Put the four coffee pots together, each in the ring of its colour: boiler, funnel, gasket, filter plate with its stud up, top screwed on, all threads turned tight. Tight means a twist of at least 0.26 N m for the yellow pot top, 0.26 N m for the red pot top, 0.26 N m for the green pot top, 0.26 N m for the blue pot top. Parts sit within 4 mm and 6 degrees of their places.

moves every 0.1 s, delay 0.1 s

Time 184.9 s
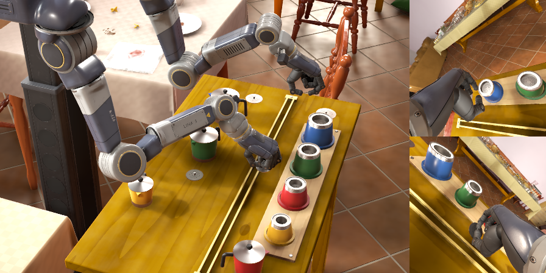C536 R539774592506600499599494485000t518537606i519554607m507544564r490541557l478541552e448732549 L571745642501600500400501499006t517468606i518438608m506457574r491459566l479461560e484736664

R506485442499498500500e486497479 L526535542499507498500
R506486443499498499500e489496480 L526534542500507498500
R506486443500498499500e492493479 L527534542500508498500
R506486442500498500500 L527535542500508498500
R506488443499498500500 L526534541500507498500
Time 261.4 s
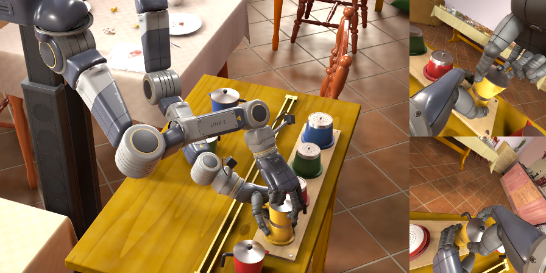C536 R544759541500600500567501426056t516511624i524583625m506583625r490543556l478542551e462701519 L544777541538548421410500457059t515490624i524418626m507415625r490460565l479461559e467734637

R499498501500460499500e475488478
R499497501500475499500 Lt500496500m500505500
Lt500501500i500505500m500500499
Li500506500
hold
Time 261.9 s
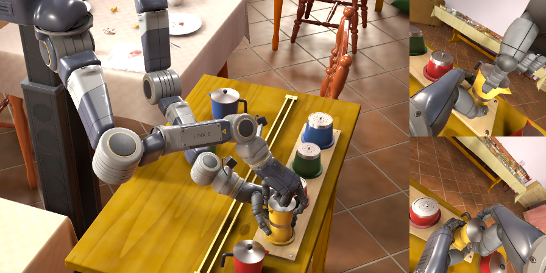C536 R544759541500600500593500464056t516511624i524583625m506583625r490543556l478542551e452697510 L544777541538548421410500456054t516489624i524423626m507418625r490460566l479461560e467733637

Lt500489499i500504499m500505500l500500499
Lt501471495i499511497m499513498r500500498l500500498
Lt503457488i498519495m499520495r500500497l500500497
Lt503456486i498522494m499521494l501500497
Lt503456486i497524494m499523494r500500497
Lr500500497l501499498
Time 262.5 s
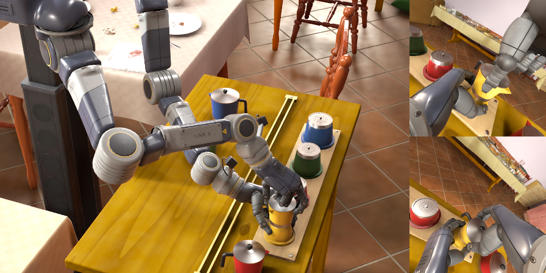C536 R544759541500600500593500464056t516511624i524583625m506583625r490543556l478542551e452697510 L544777541538548421410500456049t516485624i524424625m506419625r490460563l479461557e467733637

Ll500500498
R499498501500503500500 Lt503456485i498523494m500523493r500500497l500500498
R500498501500518500500 L499499502l500500498
R500498501500534500500e522510519 Lr499499497l500499498
R500498501500543500500
R501498501499545500500e533507529
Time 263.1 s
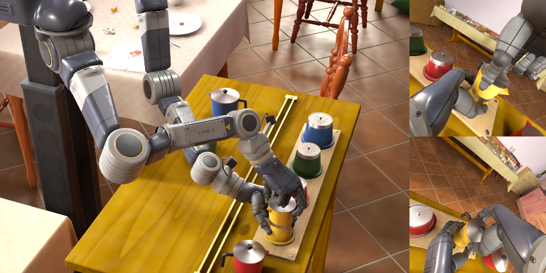C536 R544759540499600501581501441056t515511624i524583625m506583625r490543556l478542551e456699514 L544777541538548421410500457049t516486624i524425625m506420625r490460559l479460553e467734637

R500498501499545500500 Lr500499498l500499499
R500498501499544500500e533500534
R500498501499544500500
R500498501499542500500 L499499501500500500500
R499498502499526500500 Lr500498499l500499499
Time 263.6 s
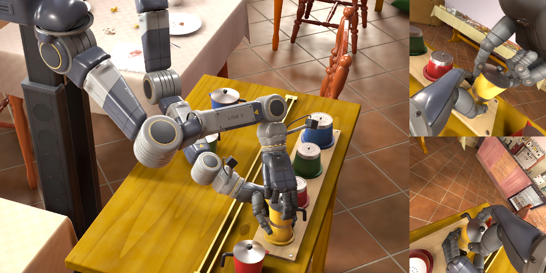C536 R545759540500600501512501401056t514511624i524582626m506583625r490543556l478542551e473702530 L544777541538548421410500457049t516486624i524425625m507420625r490458556l478459552e467733637

R499498502499509500500
hold
hold
hold
hold
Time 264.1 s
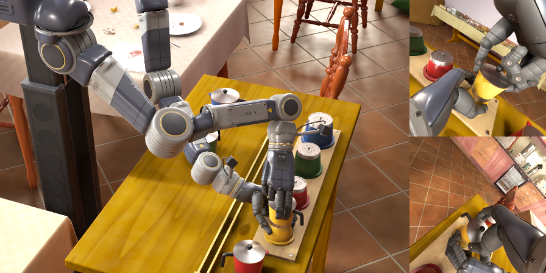C536 R545759541500600500488500401056t514511624i524583625m506583625r490543556l478542551e477701536 L544777541538548421410500457049t516486624i524425625m507420625r490457555l478458551e467734637

R499498501500505500500 Lt501477496i498512498m500512498
R499497500500508500500 Lt499500500i500501500m500501500
R500497501500502500500 Lt500501500i500499500m500499500
R499498501500491500500 Lt500502500i500497500m500497500
R499498501500476500500e487501479 Lt500503500i500497500m500497500
